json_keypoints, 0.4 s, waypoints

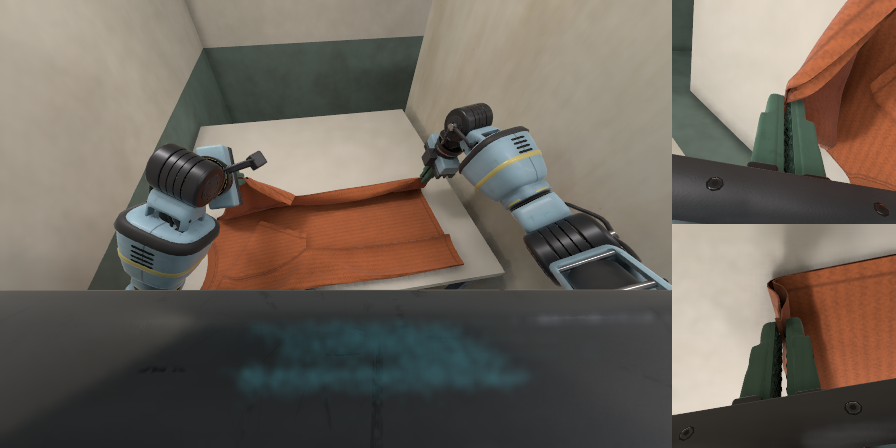R 612 -271 233, 22 9 -97, -96 -15 -23, 6. L 486 224 344, 72 7 -70, -69 -13 -72, 3. Base. Head 0 54. Camera 93 0 714, 58 0 -81, 0 -100 0
{"right": {"points": [585.4, -281.1, 349.6, 624.1, -268.7, 236.0, 599.2, -272.6, 230.0]}, "left": {"points": [400.5, 216.6, 427.8, 478.4, 223.0, 336.0, 494.3, 226.0, 352.6]}, "base": [0.0, 0.0, 0.000], "head": [-0.001, 0.950]}

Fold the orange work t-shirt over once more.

{"right": {"points": [586.4, -282.1, 349.6, 625.8, -269.6, 236.1, 599.7, -273.6, 229.9]}, "left": {"points": [401.5, 215.6, 427.6, 480.3, 222.2, 336.8, 494.5, 224.9, 351.7]}, "head": [0.001, 0.950]}
